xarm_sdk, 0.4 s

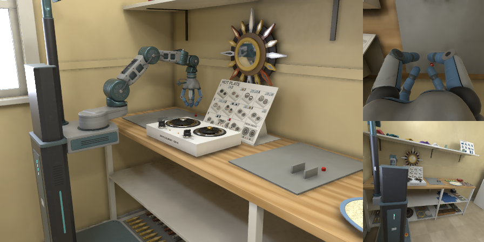R 703 27 105, -1 0 -100, 70 71 -1, 34, tips 0 -27 158, 26 0 157, 0 26 157, -26 0 157. Base. Camera -496 -1543 505, 56 79 -25, 81 -58 -2
arm.set_servo_cartesian([702.9, 27.4, 104.9, -179.5, -0.2, 135.3])
arm.set_gripper_position(179)
arm.move_thumb(0.0, -26.5, 157.7)
arm.move_index(26.1, 0.0, 157.4)
arm.move_middle(0.0, 26.2, 157.4)
arm.move_ring(-26.0, 0.0, 157.4)
base.move(0.0, 0.0, 0.0)

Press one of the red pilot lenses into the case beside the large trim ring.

arm.set_servo_cartesian([760.1, 62.6, 80.4, -180.5, 0.2, 135.9])
arm.set_gripper_position(181)
arm.move_thumb(0.0, -26.6, 157.7)
arm.move_index(26.8, 0.0, 157.7)
arm.move_middle(0.0, 26.6, 157.6)
arm.move_ring(-26.1, 0.0, 157.8)
